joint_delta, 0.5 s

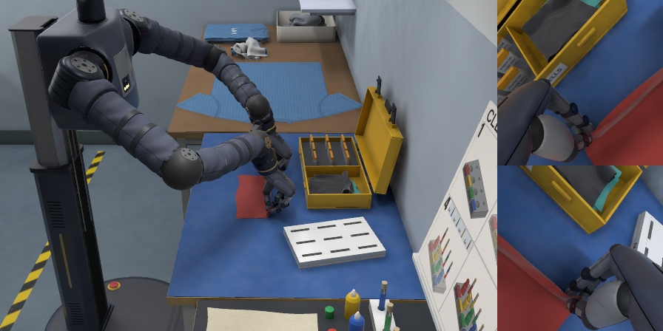R joints 61 28 -87 90 46 -68 58, 528 -76 29, -27 -6 -96, 94 18 -28, 0, tips 16 35 124, 25 46 124, 6 45 124, -10 43 56, -22 42 51. L joints 58 36 -83 96 44 -69 61, 515 129 29, -28 2 -96, -96 9 28, 0, tips 15 -37 124, 23 -47 125, 7 -48 125, -10 -43 56, -22 -42 51. Torso joints 734. Base. Camera 583 -1496 946, -8 87 -48, 100 8 -1

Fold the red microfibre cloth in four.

R504481504453530503466500t503530486i494487494m498488492r500500500l501499501 L515485493456536509473500t504469486i495515493m497513492r500500500l500500500 B500500500
